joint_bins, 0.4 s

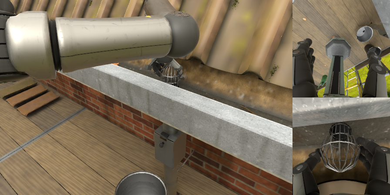R joints 62 74 -61 84 -78 -28 52, 547 -614 891, 25 -32 -91, 74 67 -3, 86, tips 0 -55 145, 23 43 147, 0 49 147, -23 48 147. L joints 130 -3 -122 77 -66 46 -102, 559 -27 1086, 0 0 -100, 0 -100 0, 126, tips 0 76 145, 23 -74 147, 0 -74 147, -23 -74 147. Torso joints 708. Camera -295 -461 1352, 82 -4 -57, -9 -99 -6

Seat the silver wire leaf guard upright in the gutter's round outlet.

119 126 125 125 142 127 125 144 128 128 128 128 128 128 128 128 128 128 128 128 128 128 128 128 128 128 128 255 128 128 128 128 128 128 128 128 128 128 128 128 128
